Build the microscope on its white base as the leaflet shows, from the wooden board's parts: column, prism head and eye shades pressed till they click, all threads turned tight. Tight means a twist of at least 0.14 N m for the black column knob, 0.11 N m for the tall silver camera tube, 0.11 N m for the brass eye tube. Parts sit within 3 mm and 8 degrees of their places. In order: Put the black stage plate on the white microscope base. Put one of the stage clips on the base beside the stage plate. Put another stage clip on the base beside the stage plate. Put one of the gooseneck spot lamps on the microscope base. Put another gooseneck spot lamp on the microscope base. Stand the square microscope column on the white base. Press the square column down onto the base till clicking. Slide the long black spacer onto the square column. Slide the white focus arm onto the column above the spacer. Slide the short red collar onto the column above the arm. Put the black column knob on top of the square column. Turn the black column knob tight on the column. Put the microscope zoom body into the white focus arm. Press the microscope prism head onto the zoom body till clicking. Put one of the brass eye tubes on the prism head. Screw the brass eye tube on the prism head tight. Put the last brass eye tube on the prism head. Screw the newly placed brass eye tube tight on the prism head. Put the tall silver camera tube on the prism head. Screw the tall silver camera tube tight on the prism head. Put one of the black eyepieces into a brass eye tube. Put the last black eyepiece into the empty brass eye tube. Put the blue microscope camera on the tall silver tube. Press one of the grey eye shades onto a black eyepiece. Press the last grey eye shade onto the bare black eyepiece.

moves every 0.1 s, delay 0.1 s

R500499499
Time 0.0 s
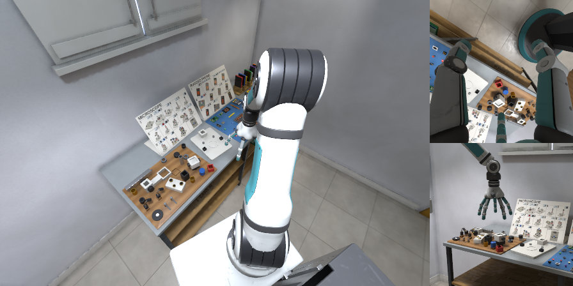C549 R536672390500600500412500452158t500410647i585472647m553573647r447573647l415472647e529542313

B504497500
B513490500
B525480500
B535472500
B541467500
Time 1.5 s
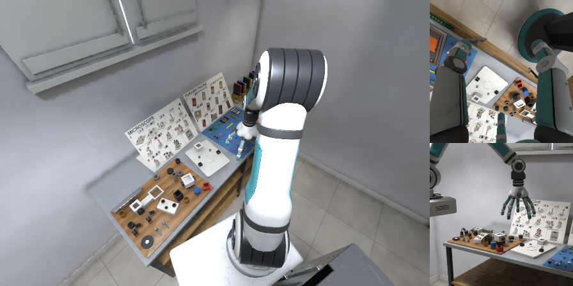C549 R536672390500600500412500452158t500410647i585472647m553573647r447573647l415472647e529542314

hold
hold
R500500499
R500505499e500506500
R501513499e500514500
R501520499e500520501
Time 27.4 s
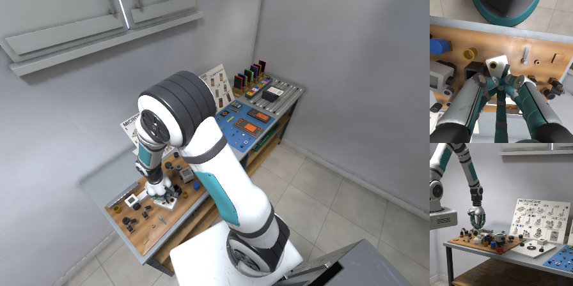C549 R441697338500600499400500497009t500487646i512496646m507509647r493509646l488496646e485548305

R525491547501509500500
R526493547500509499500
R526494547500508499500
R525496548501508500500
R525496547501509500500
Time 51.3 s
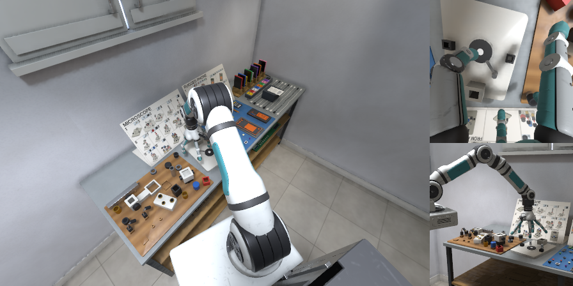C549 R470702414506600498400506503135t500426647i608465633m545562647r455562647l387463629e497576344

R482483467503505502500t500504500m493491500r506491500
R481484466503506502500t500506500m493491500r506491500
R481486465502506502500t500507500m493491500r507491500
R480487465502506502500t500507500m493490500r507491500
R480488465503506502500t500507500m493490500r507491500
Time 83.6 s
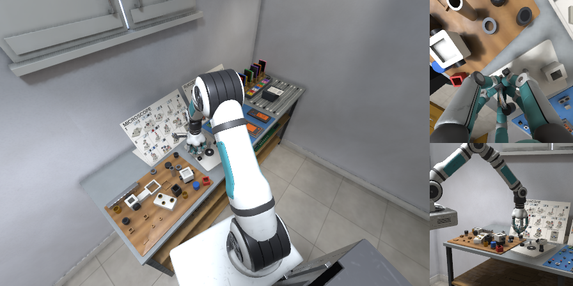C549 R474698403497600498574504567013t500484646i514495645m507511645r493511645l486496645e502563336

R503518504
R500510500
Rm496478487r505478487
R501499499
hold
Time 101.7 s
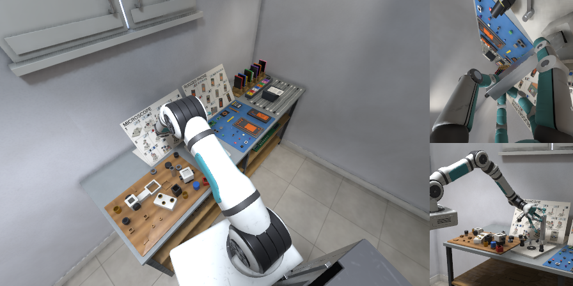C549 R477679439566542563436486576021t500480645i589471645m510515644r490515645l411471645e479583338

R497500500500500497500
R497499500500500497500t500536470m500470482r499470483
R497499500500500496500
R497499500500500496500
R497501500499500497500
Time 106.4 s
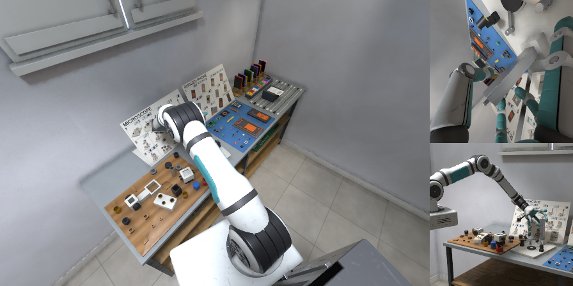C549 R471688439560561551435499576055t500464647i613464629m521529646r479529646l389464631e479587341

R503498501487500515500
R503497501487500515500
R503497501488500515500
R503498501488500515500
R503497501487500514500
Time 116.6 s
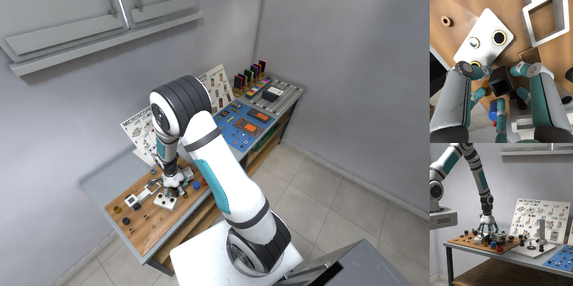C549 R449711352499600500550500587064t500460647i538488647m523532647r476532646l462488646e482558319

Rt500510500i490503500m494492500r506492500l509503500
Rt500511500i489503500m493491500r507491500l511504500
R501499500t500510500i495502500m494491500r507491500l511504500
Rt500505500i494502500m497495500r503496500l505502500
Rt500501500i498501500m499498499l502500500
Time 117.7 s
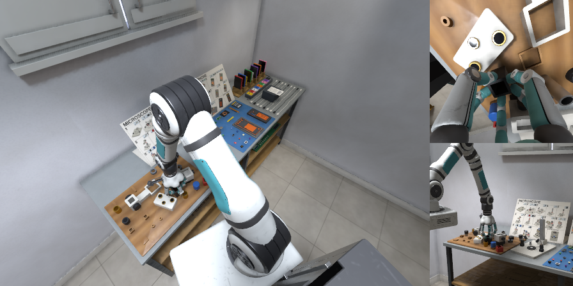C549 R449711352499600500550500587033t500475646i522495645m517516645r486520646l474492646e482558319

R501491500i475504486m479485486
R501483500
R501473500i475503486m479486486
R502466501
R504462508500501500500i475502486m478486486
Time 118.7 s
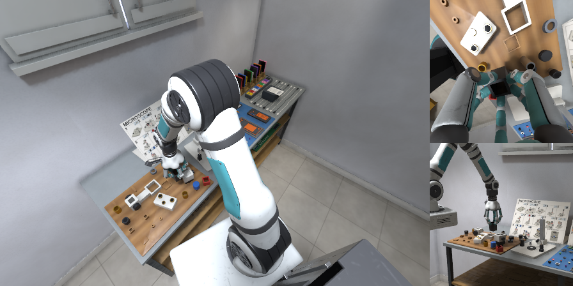C549 R452685363499600500552500585033t500475646i522495645m516517645r485520646l473492647e495546311

R512473543500501500500
R512475544500501500500
R512476545500502500500t500521488i475498487m477489487r518478483
R513478546
R513480546501502500500
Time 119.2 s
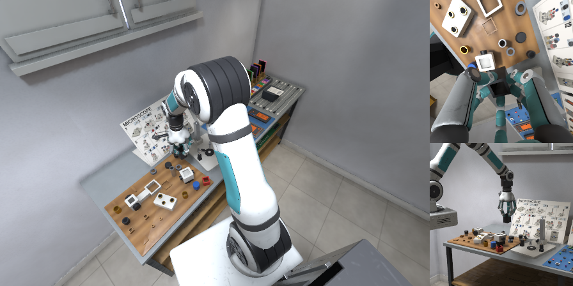C549 R458671387499600500554501584033t500475646i522495645m515518645r484520646l473491647e500547317

R513481547501502500500i476496487m476490487
R513482547
R513483548500501500500
R513485548500502500500
R513487548501502500500i476495488m476491487r519478482l532509480
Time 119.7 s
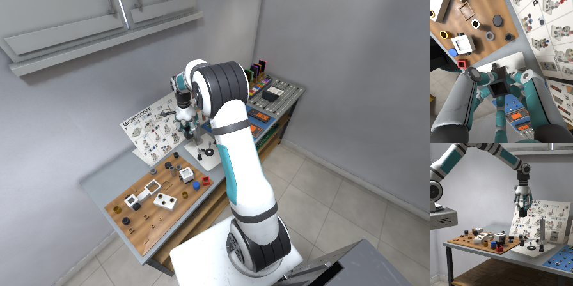C549 R464662413499600500557501582033t500475646i522495645m515518645r484520646l473491647e502555328

R513490547501502500500
R513493544i476494488m475492487
R511500536501501500500
R507506526
R504510514i476493488m475492488r520478482
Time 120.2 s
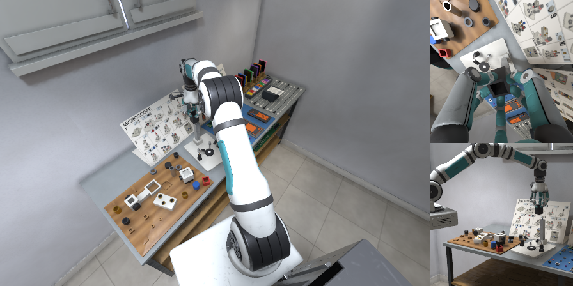C549 R470658436499600500559501581033t500475646i522495645m515518645r484520646l473491647e503570342

R502511505
R501506500i476492488l532510479
hold
hold
hold
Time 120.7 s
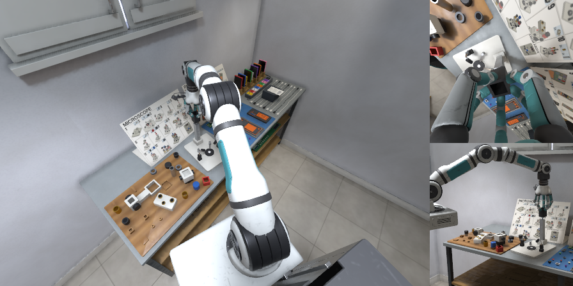C549 R471662441499600501559500581033t500475646i522494645m515518645r484520646l473492647e503575345

R500499499500501501500
Rt499521488i477491489m476493488
R501499499500500500500
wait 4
R501499498
hold
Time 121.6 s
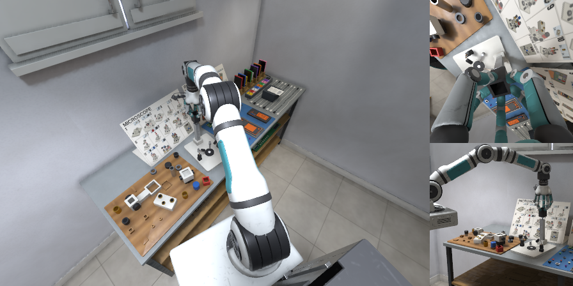C549 R471662441498600501560501580034t500475646i522494645m515518645r485520646l473492647e503575345

hold
hold
R501500499
R500502499500499500500
R500503500499498499500
R500503500499498499500t499521488m476493489l533509478
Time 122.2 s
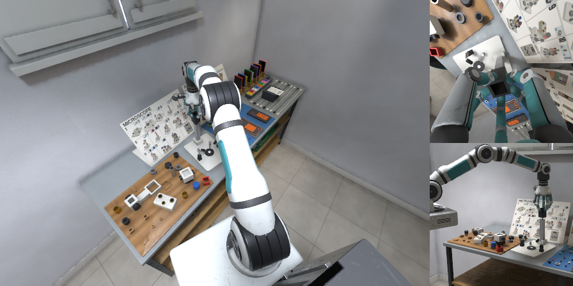C549 R471663440498600500559501581034t500475646i522494645m515518645r485520646l473492647e502575345

R501504499499498499500
R501503499500498499500
R501503499500498499500
R500504499499498499500
R500504500
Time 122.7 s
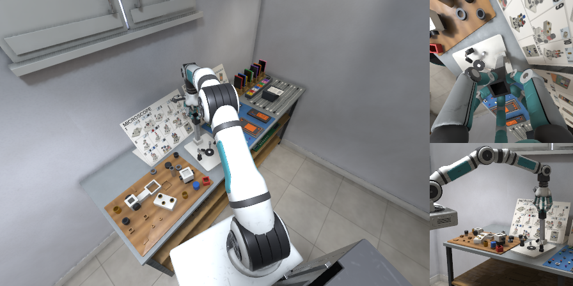C549 R471666440501600499556501583034t500475646i522494645m515518646r485520646l473492647e502577347

R501504499
R501503499500499500500t499521488i478492490r519477482
R501503499
R501504499
R501504499
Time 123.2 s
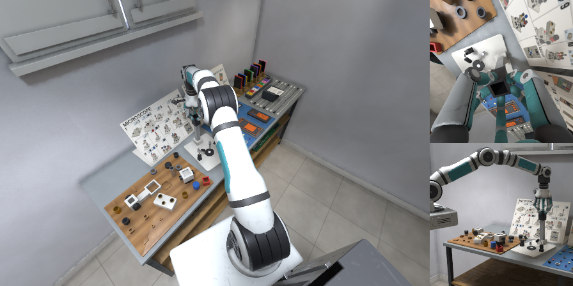C549 R471668440501600498554501584034t500475646i522494645m515518646r485520646l473492647e501579348

R501503499t499521488m477493489
Rt499521488
Rt499521488
Rt499521488
Rt499521488
R501503499t499521488
R501511499t499521488
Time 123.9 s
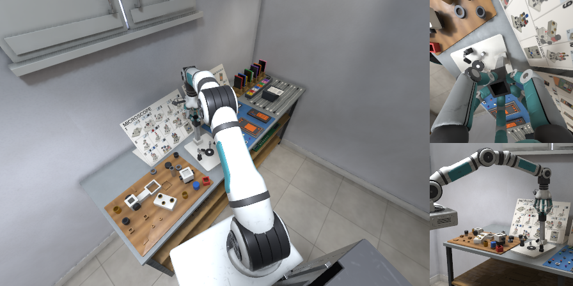C549 R471670440501600498555501584034t500475646i522494645m515518646r485520646l473492647e501580348

R501522499t499521488
R501532499t498521488l533509477
R501538499t498521488
R501542499500501500500t498521488
R502539499t498521488m477494490
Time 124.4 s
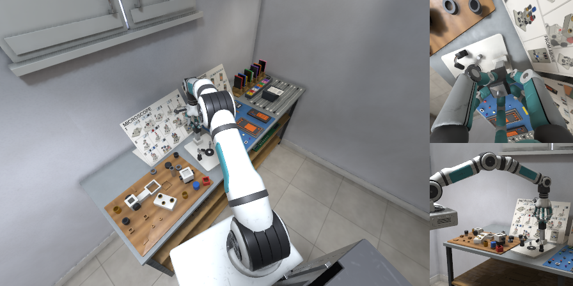C549 R471685440501600498555501584034t500475646i522494645m515518646r485520646l474492646e500586350

R502532499t498521488i479491490
R501522498t498520488
R501515498t498520489
R501508499t498520488
Rt498521488
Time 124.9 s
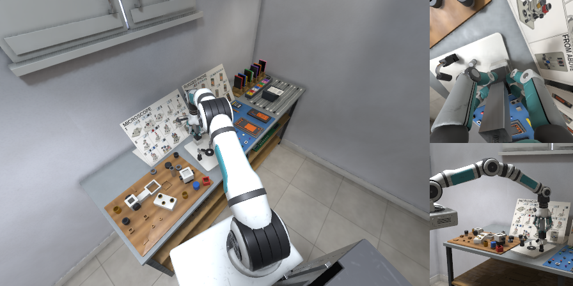C549 R471700440501600498555501583034t500475646i522494645m515518646r485520646l474492646e499593353

Rt498521488
Rt498520489
Rt498520489
R501499499t499511495i489498496m490495496r510488493l519505491
Rt500501500i499500500m500499500r500499500l501500500
Rt500499500i501500500m500501500r500501500l499500500
Ri500499500
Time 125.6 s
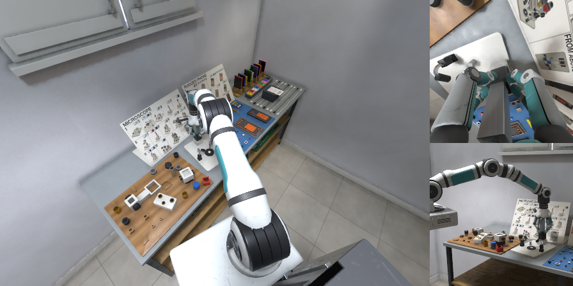C549 R471700440501600498555501583036t500474647i523495646m517518646r484521646l472491647e499594353

Rt500500499i500499499m499501499r500500499l500500499
Rt500499499i501498499m499502499r500500499l500500499
R501499499t500496500i505497500m502505500r497503500l496499500
Rt500490500i511494500m505511500r494508500l492497499
R501499499t500488501i514493501m507515501r493510501l490496500
Rt500492501i510495501m505509501l494498500
Ri505498501
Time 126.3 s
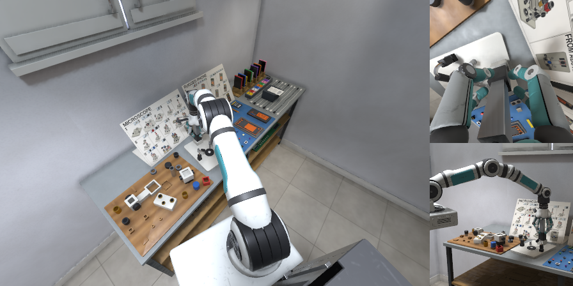C549 R471700440501600498555501583056t500464646i533490646m521528646r479528646l465489646e499594353

Rt500499500
hold
Rt500497501i504499501m501502501r499502501l496498501
Rt500486504i516495503m508511504r492512504l482494504
Rt500471504i550484498m519526504r482526504l455485500
Rt500460500i561480488m525534500r475534500l442481491
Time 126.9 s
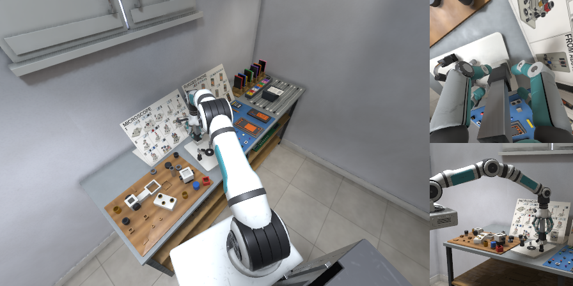C549 R471700440501600498555501583072t500456648i543486648m526535648r474535648l457486648e499594353

Rt500465496i550484484m521529496r479529496l449484483
Rt500478495i527491486l467489482
Ri513496491l483495488
Rt500497499i509497493l491497492
hold
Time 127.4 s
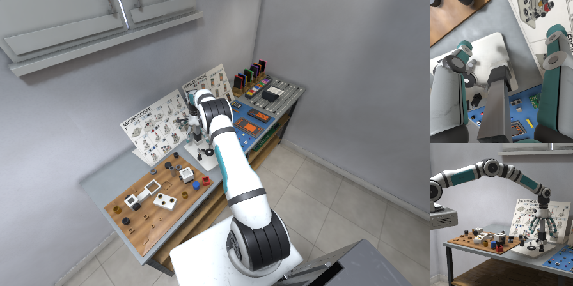C549 R471700440501600498555501583158t500411647i607466634m552571647r448572647l391465633e499594353

hold
R499492497t500507500m498498499r502498499
R497485494t500510500m496495500r504495500
R492480486t500512500m495493500r505493500
R486480478500501500500t500510500m494492500r506492500
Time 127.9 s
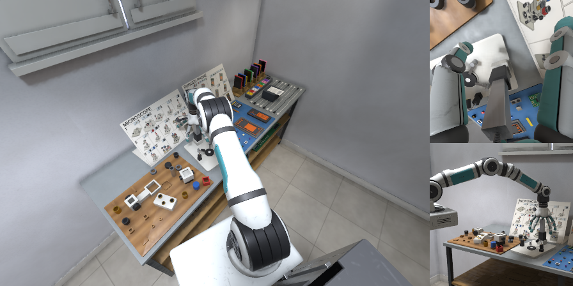C549 R470697439501600498555501583155t500416647i613464629m550569647r450570647l391465633e499592352

R479482469t500507500m494492500r506491500
R475485463500501501500t500505500m494491500r506491500
R474489461500502501500t500504500m494491500r506491500
R474492460t500505500m494491500r506491500
R473494460500501500500t500506500m494491500r507491500
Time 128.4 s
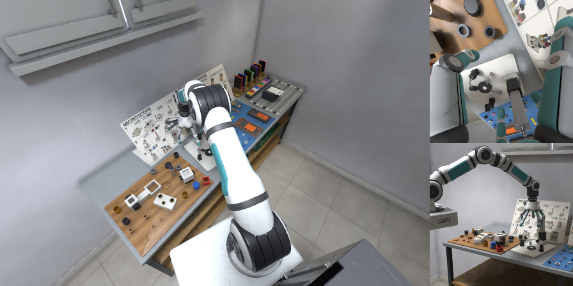C549 R459689423500600499557501582125t500428647i613464629m541556647r459557647l391465633e495576343

R473495460500501500500t500507500m493491500r507491500
R473496460500501500500t500508500m493491500r507491500
R473498460500501500500t500508500m493491500r507491500
R473499460500501501500t500508500m493491500r507491500
R474500459499502501500t500508500m493491500r507491500
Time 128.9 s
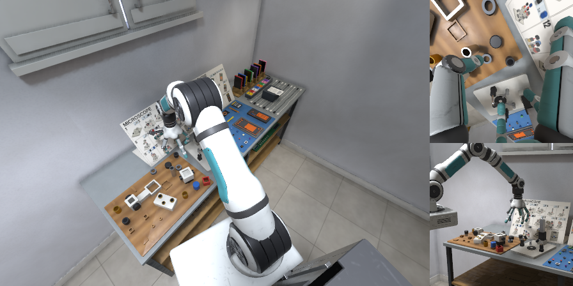C549 R444687402501600500559500581096t500439647i613464629m531543647r469543647l391465633e488566332

R474500460t500508500m497496500r503495500
R474501460500501500500t500509500m497496500r502496500
R473502460t500510500
R474503460500501501500t500502499m498496499r503497499
R474503461500502501500t500509497i498500502m494492497r506492497l498499498
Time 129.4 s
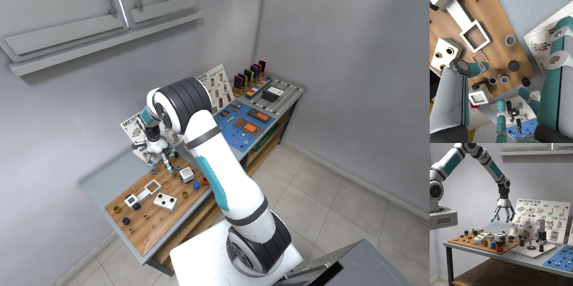C549 R429688381501600500561500580073t500452647i613464629m525535647r474535647l391465633e482561322

R474504460t500503500i500500499m500500499r500500499l496499496
R473505460500501500500t500504500i500500499m499498500r501498500
R474506461t500500501m503504501r497504501l498499498
R474507461500501501500i502499498l498499498
R474509461500502501500i502499498
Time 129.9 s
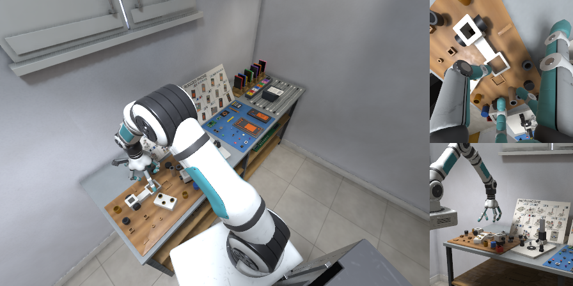C549 R414691360501600500563499578064t500458646i609465632m523532646r477532646l392465633e475560313

R475510462
R476512464i504499496
R480514469500501501500
R485515476l496499496
R492514486i503499498
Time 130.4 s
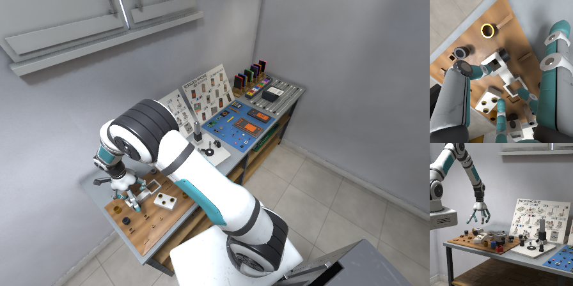C549 R401698340500600501564499577068t500458646i609464632m525534646r475534646l392465634e466564306

R498513494
R501507499i503499497
hold
hold
hold
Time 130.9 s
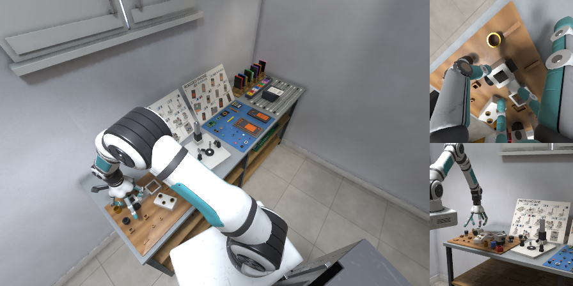C549 R398703337500600500565500576068t500458646i613463629m525534646r475534646l392465634e463567305

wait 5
R501505501499501500500
R500512501
R501518501500501499500
R502519500
R501515500
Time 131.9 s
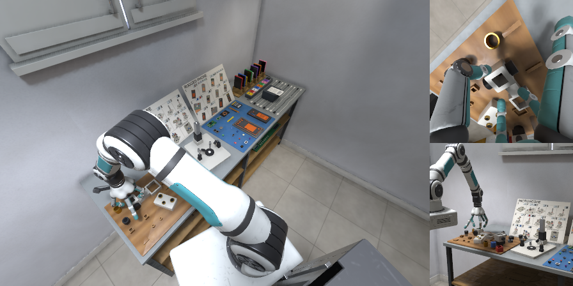C549 R398708337500600500566500576068t500458646i613463629m525534646r475534646l392465634e461570306

R501510500
hold
R502501499
R501499499
hold
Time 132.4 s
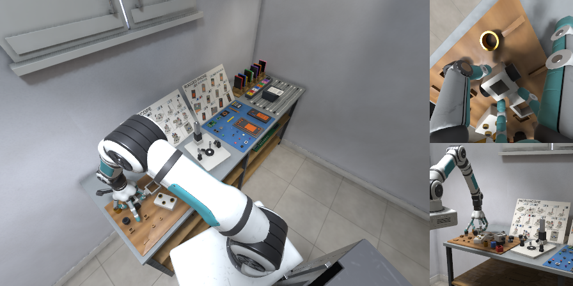C549 R398713337501600500566500575068t500458646i613463629m525534646r475534646l392465634e459574307

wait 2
Rt500502500m498498500r501498500l495498495
R501500499t500506500m496495500r504495500
Rt500509500m494493500r505493500
Rt500511500m494491500r507491500
Rt500505500m498497500r503496500
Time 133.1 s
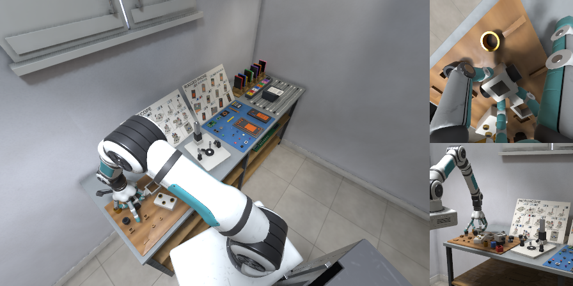C549 R398714337501600500566500575055t500465646i613463629m521529646r479529646l391464633e458574307

Rt500510496i498501502m495493497r505493497l498499498
Rt500525486i495502505m487482489r512482489l500501500
Rt500537475i494502505m480472480r519472480l503501503
Rt500536475i494502505m482472481r518472481l505502504
Rt500537475i494502505m482470481r518470481l505501504
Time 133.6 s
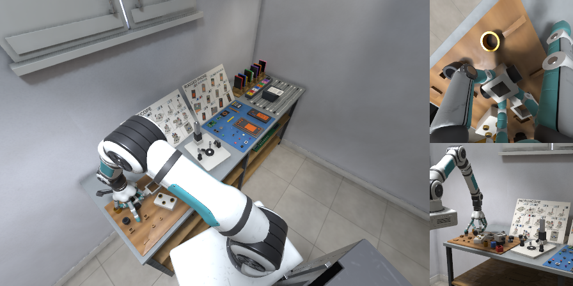C549 R398714337501600500566500575046t500469645i608465634m517526645r483527645l394466635e458574307

Ri494502505l504501503
Ri494502505m483470480l505501503
hold
Rm483469480r517470480l503501502
R501497500l505502503
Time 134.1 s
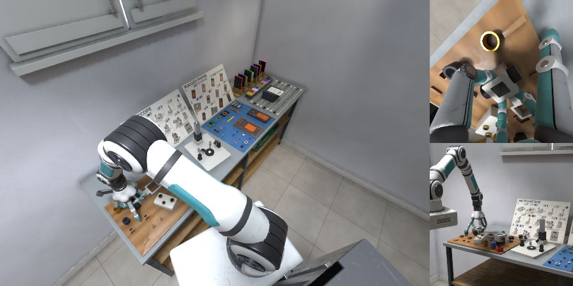C549 R398714337501600500566500575046t500469645i600468640m517526645r483526645l401467640e458574307

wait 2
Rm484469480r516469480l503501501
hold
Rl503501501
R501494500500501500500r515469480l504501502
R502486500500503500500
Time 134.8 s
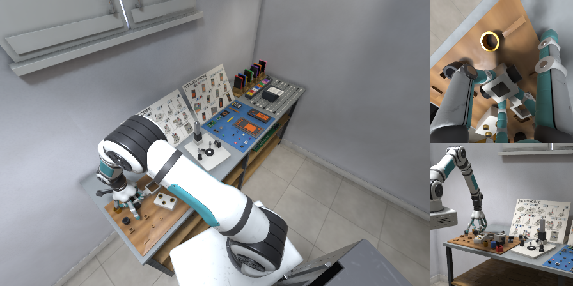C549 R398714337501600500566500575046t500469645i600468640m517526645r483526645l408470644e459574307

R505477505500506501500
R510470511500510500500
R515465520500514500500m485468480r515468480
R521464527500517500500
R525465533500518500500
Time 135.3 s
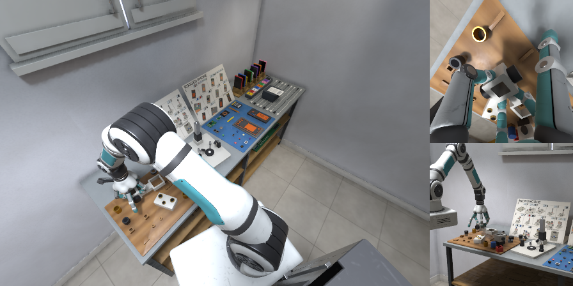C549 R403700343499600499578501562046t500469645i600468640m517526645r483526645l411471645e465566307

R527468536500518499500
R527471537501518499500
R528474537501518499500
R530475538500518499500
R530476539500518500500m486468480r514468480
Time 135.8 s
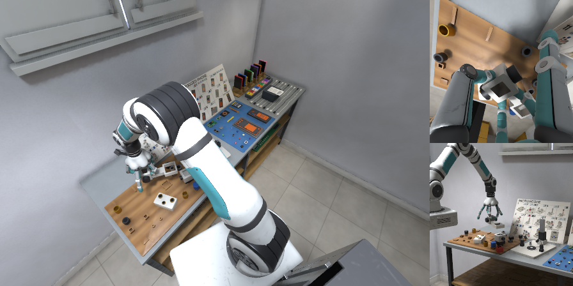C549 R417685363500600499595501533046t500469645i600468640m517526645r483526645l411471645e477558312

R529477539501518500500
R529478539501518499500
R530480539500518499500
R531481540500518499500
R531481540500519499500m487468481r513468481
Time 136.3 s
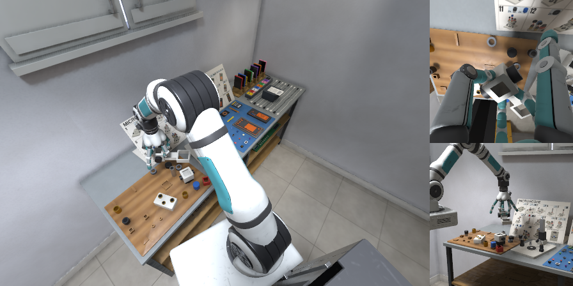C549 R432675384499600499600501499046t500469645i600468640m517526645r483526645l411471645e487555319

R530481541500519500500
R530482541501518500500
R531483540501518499500
R531484540500518499500
R531485541500518500500
